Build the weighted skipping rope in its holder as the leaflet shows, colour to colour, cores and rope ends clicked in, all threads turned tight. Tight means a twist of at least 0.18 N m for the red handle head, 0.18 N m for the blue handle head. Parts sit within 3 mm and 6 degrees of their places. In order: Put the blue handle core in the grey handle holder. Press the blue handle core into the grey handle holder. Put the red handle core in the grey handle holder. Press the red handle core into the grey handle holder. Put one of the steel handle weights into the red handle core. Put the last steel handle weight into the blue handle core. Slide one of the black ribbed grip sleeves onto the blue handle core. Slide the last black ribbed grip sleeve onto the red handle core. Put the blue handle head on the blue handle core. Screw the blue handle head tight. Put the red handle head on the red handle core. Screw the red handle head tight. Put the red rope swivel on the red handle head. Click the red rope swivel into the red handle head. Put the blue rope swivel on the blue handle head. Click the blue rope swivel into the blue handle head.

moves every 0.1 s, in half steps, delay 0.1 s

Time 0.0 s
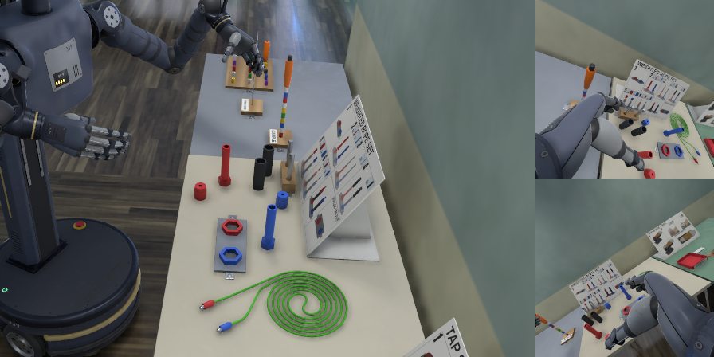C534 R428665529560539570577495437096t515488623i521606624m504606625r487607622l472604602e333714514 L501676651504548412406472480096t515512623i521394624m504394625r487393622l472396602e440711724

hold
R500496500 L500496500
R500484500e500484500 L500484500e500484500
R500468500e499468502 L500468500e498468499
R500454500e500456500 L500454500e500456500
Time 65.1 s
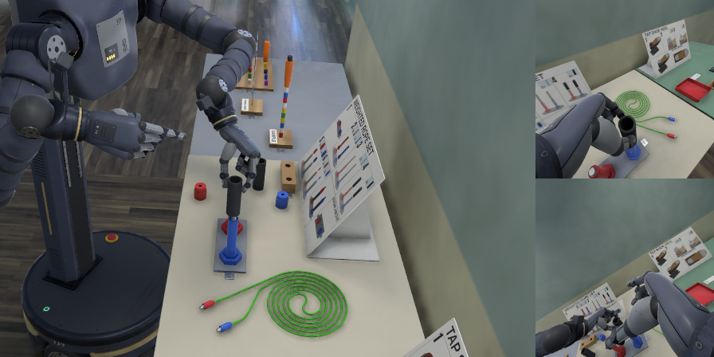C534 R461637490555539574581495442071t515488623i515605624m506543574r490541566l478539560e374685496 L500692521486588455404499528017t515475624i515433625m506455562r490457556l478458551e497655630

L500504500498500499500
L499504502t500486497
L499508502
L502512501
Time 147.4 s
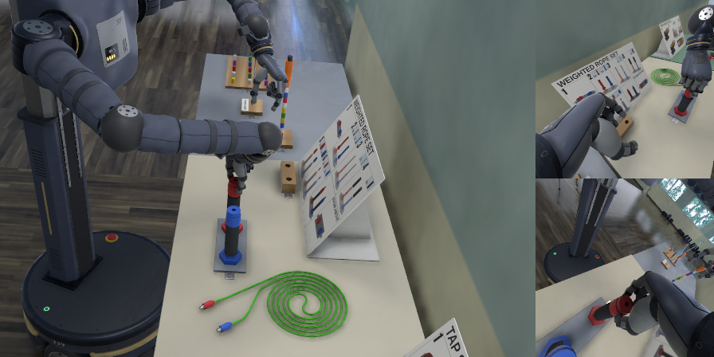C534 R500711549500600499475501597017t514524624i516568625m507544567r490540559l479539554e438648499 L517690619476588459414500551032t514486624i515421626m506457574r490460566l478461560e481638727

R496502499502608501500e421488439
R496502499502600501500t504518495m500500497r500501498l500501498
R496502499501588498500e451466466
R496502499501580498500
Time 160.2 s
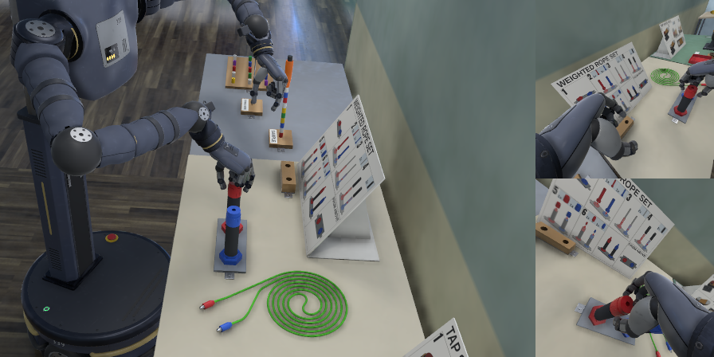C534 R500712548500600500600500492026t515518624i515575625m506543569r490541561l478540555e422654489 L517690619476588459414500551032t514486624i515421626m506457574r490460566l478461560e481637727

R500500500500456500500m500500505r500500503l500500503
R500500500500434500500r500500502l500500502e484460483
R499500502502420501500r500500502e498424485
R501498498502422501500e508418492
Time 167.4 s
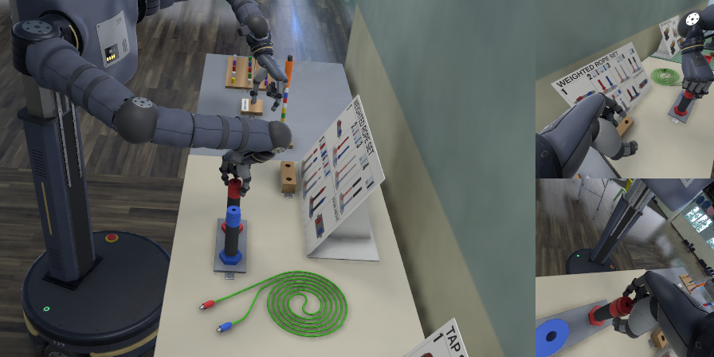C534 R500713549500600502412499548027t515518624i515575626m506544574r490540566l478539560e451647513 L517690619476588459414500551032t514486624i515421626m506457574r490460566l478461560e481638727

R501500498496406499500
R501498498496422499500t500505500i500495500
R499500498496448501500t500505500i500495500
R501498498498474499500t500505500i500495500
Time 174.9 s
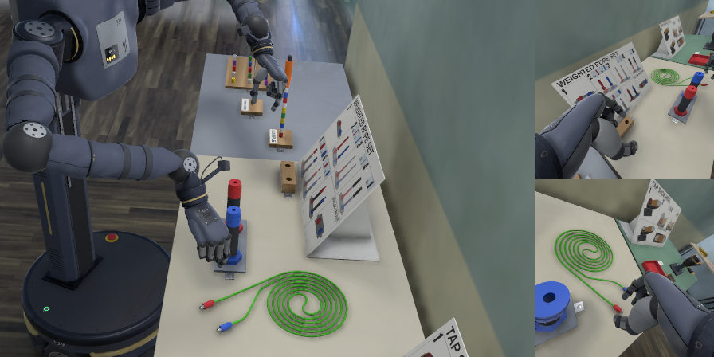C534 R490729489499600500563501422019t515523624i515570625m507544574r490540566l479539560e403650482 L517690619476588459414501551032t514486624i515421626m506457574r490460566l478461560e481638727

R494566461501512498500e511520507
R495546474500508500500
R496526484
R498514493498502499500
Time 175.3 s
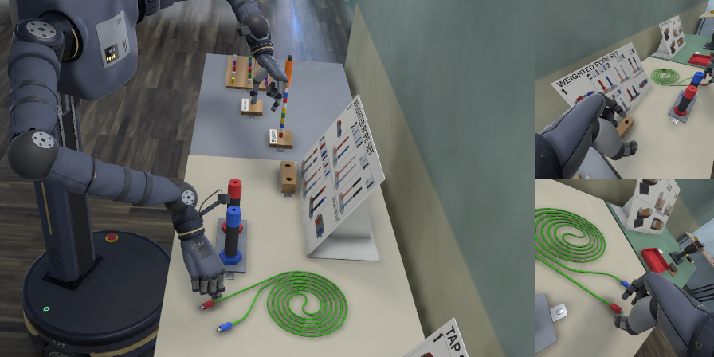C534 R489740482500600500557501418019t515523624i515570625m507544574r490540566l479539560e405654483 L517690619476588459414500551032t514486624i515421626m506457574r490460566l478461560e481638727

hold
hold
hold
hold
hold
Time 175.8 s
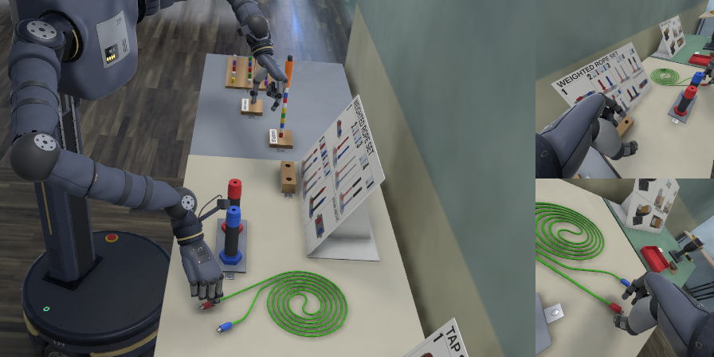C534 R489740482500600500557500418019t515523624i515570625m507544574r490540566l479539560e405654483 L517690619476588459414500551032t514486624i515421626m506457574r490460566l478461560e481638727

R502512501
R502526499502502499500
R502530499
R500526500t500505500i500497500
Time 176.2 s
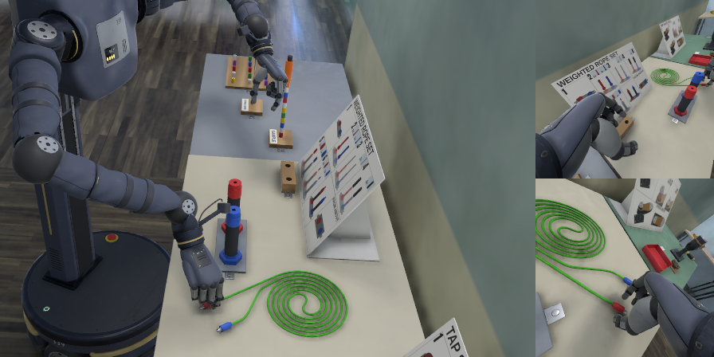C534 R489744482500600501556501417019t515523624i515570625m507544574r490540566l479539560e406657484 L517690619476588459414500551032t514486624i515421626m506457574r490460566l478461560e481638727

R499516502t500506500
R500508500t500506500i500496500
Rt500505500i500497500
Rt500505500i500496500
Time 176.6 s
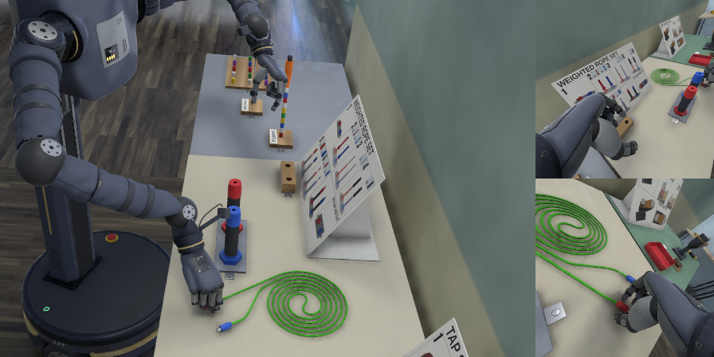C534 R489747482501600501556500417011t515529625i516566625m507544574r490540566l479539560e407658484 L517689619476588459414501551032t514486624i515421626m506457574r490460566l478461560e481638727

Rt500505500
Rt500506499i500496500
Rt500506499i500496500
Rt500505499i500496500
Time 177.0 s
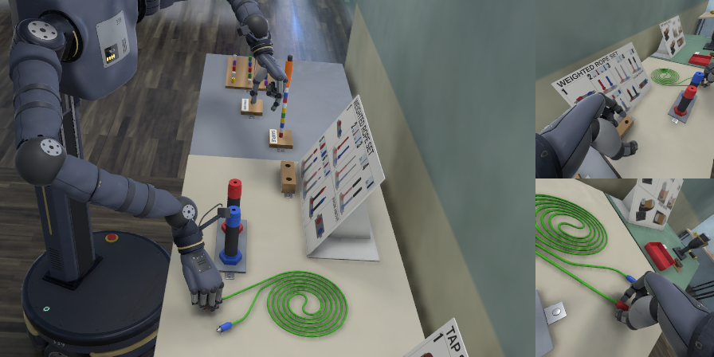C534 R489747482501600501556500417004t515534624i516562625m507544574r490540566l479539560e407658484 L517690619476588459414500551032t514486624i515421626m506457574r490460566l478461560e481638727

Rt500502499i500498499l500500499
Rt501508498i501493498m500499499r500500499l500500498
Rt501513495i502487495m500500497r500500497l501500497
Rt501515495i502486495
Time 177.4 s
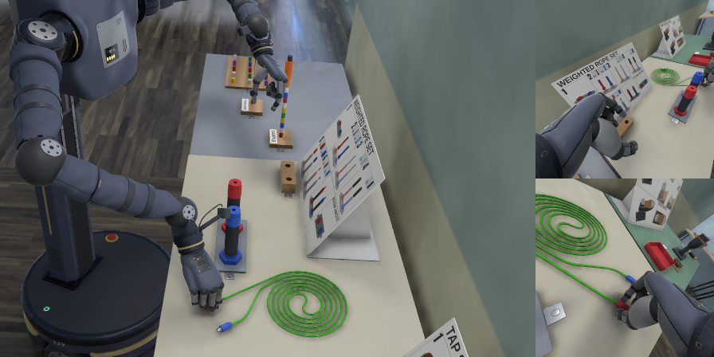C534 R489747482501600501556500417002t515535624i516561625m507544573r490540564l479539558e407658484 L517690619476588459414500551032t514486624i515421626m506457574r490460566l478461560e481638727

R498498501i502486495m500500497r500500497l501501497
R498478501m500500497r500500497
R498450506501500496500t502514495m500500497r500500497l500500498
R490426520511500482500m500500497r500500497l500500498
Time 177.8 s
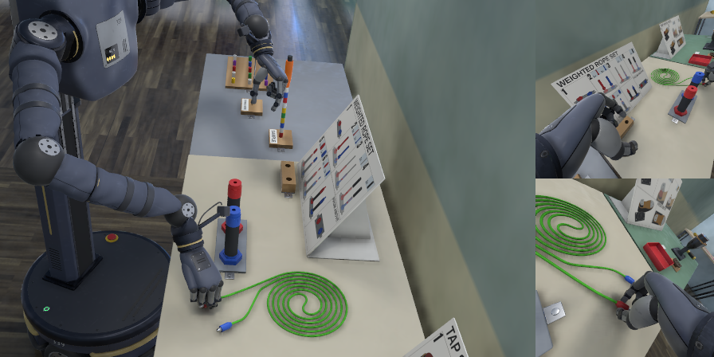C534 R489742482502600501556500417001t515536624i516560625m507544569r490540561l479540555e405656483 L517690619476588459414500551032t514486624i515421626m506457574r490460566l478461560e481638727

R479416538521502466500e421462477
R470420558527502455500m500500497r500501497l500501498e408466481
R467432576529502452500
R474444588532502449500m500500497l500501498
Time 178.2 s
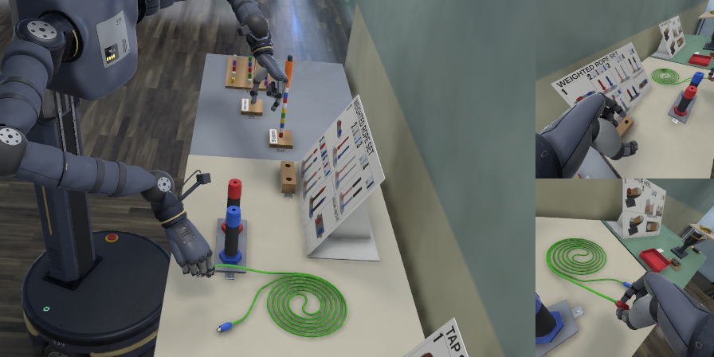C534 R484725494530594518555498416001t515536624i516560625m507544565r491541557l479540553e387649479 L517689619476588459414501551032t514486624i515421626m506457574r490460566l478461560e481638727

R488448592535502447500r499501499
R496450592535500445500
R502452592533502445500
R506460586530502450500m500501499r500502499l500501499
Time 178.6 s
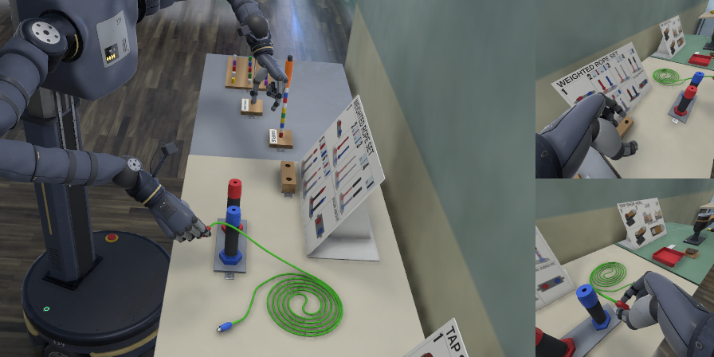C534 R484713515563568537553498415001t515536624i516560625m507544563r490541557l478541551e377652480 L517690619476588459414500551032t514486624i515421626m506457574r490460566l478461560e481638727

R510464577528500456500
R512470570525500459500e500556516
R513476559521500466500e489574526
R514482549517500474500e478588537
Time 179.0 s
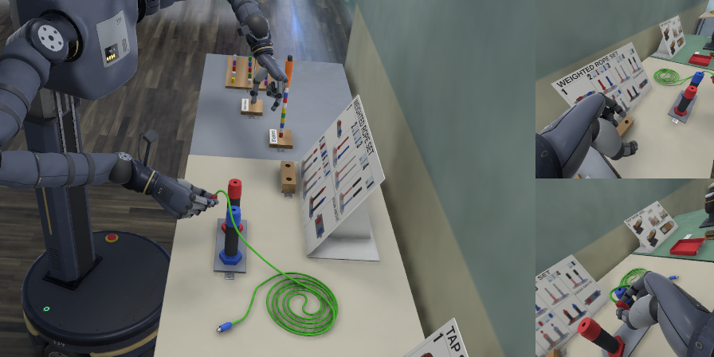C534 R487705530578540547552498415002t515536624i516560625m507545563r490543556l478542551e376663484 L517690619476588459414500551032t514486624i515421626m506457574r490460566l478461560e481638727

R513482543515502475500e475592547
R517482544515502475500e478598558
R533482554518502470500e485622585
R548484561522502464500e493644625
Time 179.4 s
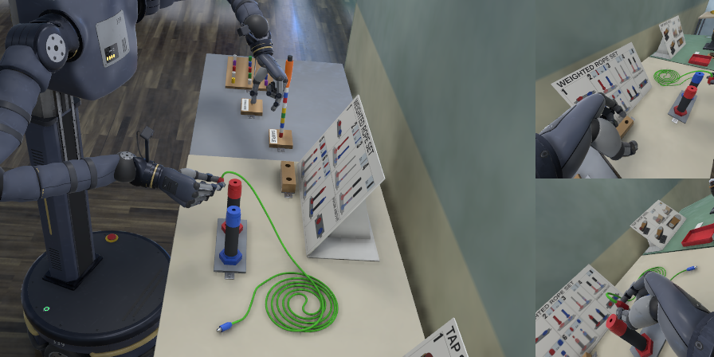C534 R492701540584518550551499414002t515536624i516560625m507545563r490543556l478542551e372685496 L517690619476588459414500551032t514486624i515421626m506457574r490460566l478461560e481638727

R543498549518502470500e490628638
R528514528512502480500e484594628
R513518512507502489500e486556591
R503512505e490528553
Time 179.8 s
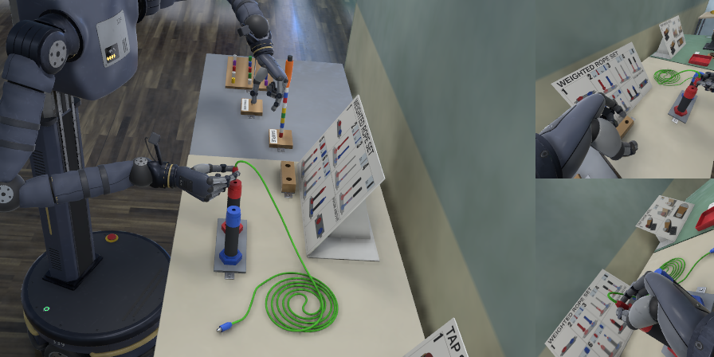C534 R498701547587500550550499413002t515536624i516560625m507545563r490543556l478542551e369706521 L517690619476588459414500551032t514486624i515421626m506457574r490460566l478461560e481638727

R501504502501500498500
hold
R500500500
hold
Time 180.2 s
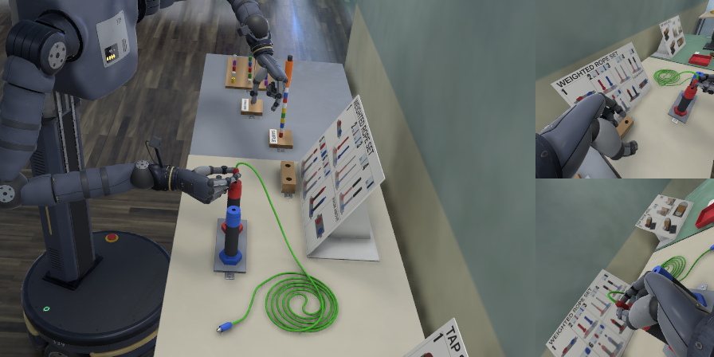C534 R498702548587499550550499413002t515536624i516560625m507545563r490543556l478542551e369707524 L517690619476588459414500551032t514486624i515421626m506457574r490460566l478461560e481638727

hold
hold
hold
hold
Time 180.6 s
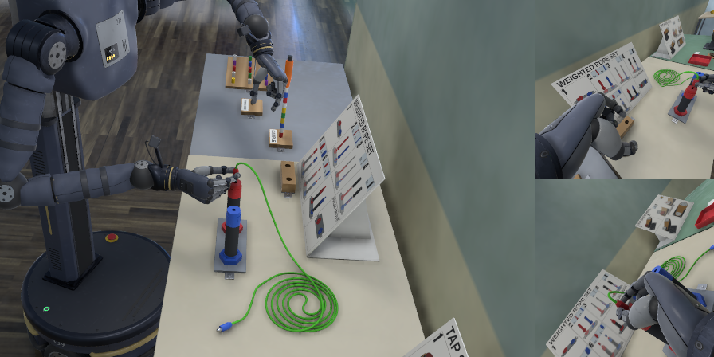C534 R498702548587499550550499413002t515536624i516560625m507545563r490543556l478542551e368707524 L517690619476588459414500551032t514486624i515421626m506457574r490460566l478461560e481638727

hold
hold
hold
hold
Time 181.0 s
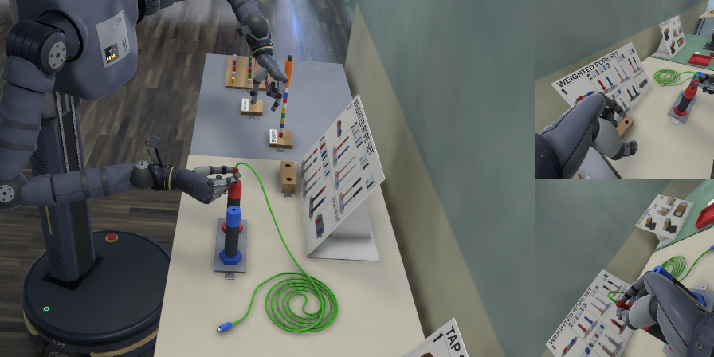C534 R498702548587499550550499413002t515536624i516560625m507545563r490543556l478542551e368707524 L517690619476588459414500551032t514486624i515421626m506457574r490460566l478461560e481638727

hold
hold
hold
hold
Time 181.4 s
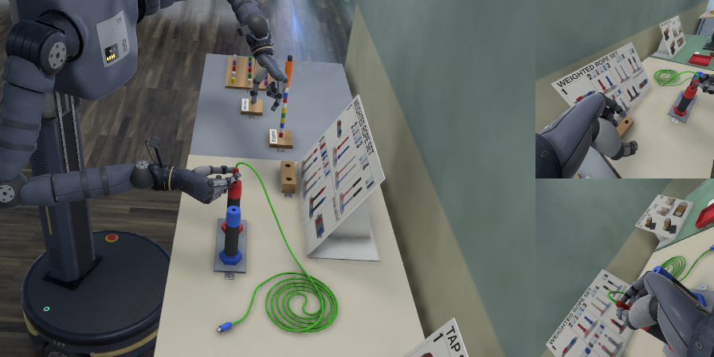C534 R498702548587499550550499413002t515536624i516560625m507545563r490543556l478542551e368707524 L517690619476588459414500551032t514486624i515421626m506457574r490460566l478461560e481638727

hold
hold
hold
hold
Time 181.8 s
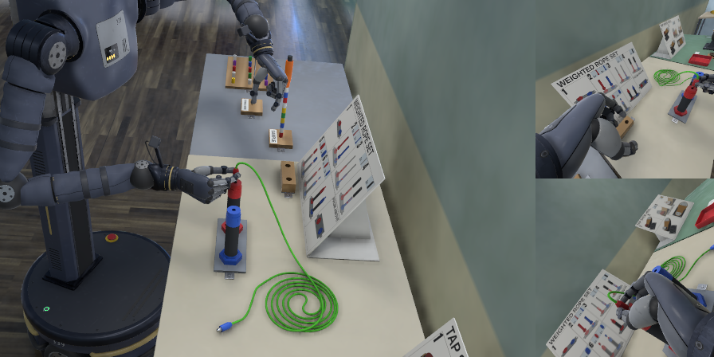C534 R498702548587499550550499413002t515536624i516560625m507545563r490543556l478542551e368707524 L517690619476588459414500551032t514486624i515421626m506457574r490460566l478461560e481638727

R500502500e496506514
R500506500e494510523
R500510500e495510528
R500510500e495510526
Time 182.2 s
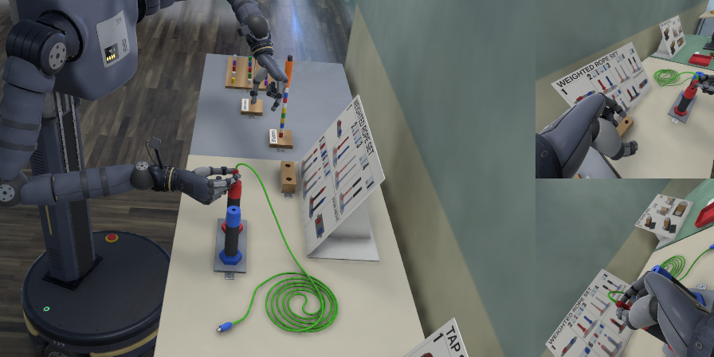C534 R498703548587499550550499413002t515536624i516560625m507545563r490543556l478542551e368709528 L517689619476588459414501551032t514486624i515421626m506457574r490460566l478461560e481638727

R500512500e495510526
Re497506518
hold
hold
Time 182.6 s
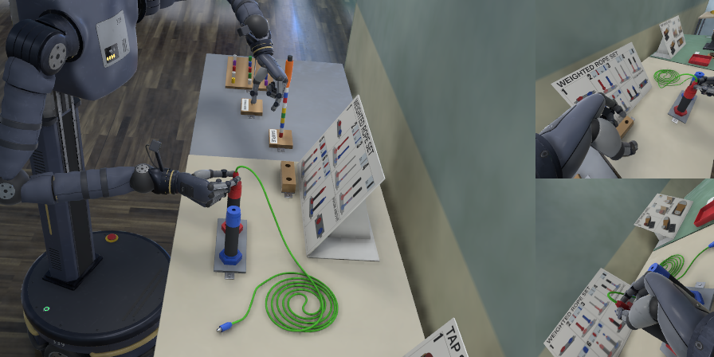C534 R498705548587499550550499413002t515536624i516560625m507545563r490543556l478542551e367710532 L517690619476588459414500551032t514486624i515421626m506457574r490460566l478461560e481638727

hold
R500502500
R500506500t501513496e497508518
Rt500504499i501495499e496508524
Rt500499500i500501500
Rt500498500i500502500
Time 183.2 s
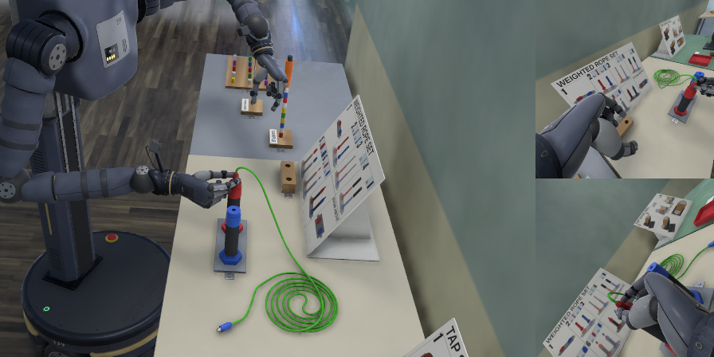C534 R498705548587499550550499413003t515535624i516561625m507545563r490543556l478542551e366711535 L517689619476588459414500551032t514486624i515421626m506457574r490460566l478461560e481638727

hold
hold
Re500502506
hold
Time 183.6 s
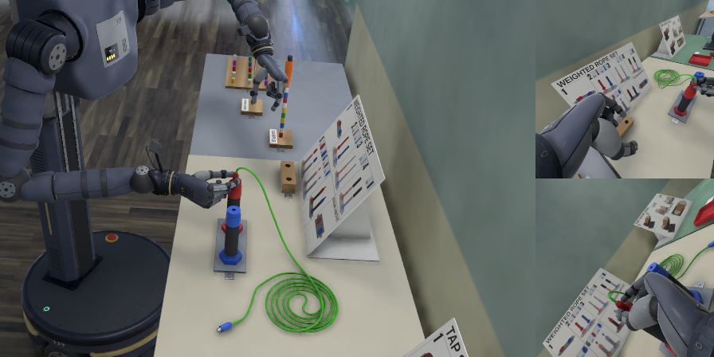C534 R498705547587499550550499413006t515533624i516563625m507545563r490543556l478542551e366711535 L517690619476588459414500551032t514486624i515421626m506457574r490460566l478461560e481638727

R500498500499500502500e500500500
R500492500493500512500e509482444
R502488501487500524500e523462399
R502490499483500531500
